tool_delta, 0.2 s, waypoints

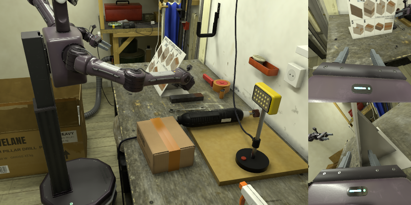R 112 638 1498, -35 20 91, 84 51 21, 50. L -319 572 1846, 89 45 -10, -12 0 -99, 66. Base. Camera 765, 1 48 88, 100 -1 0

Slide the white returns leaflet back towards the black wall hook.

R502497467499499500500 L500501500 B500500501
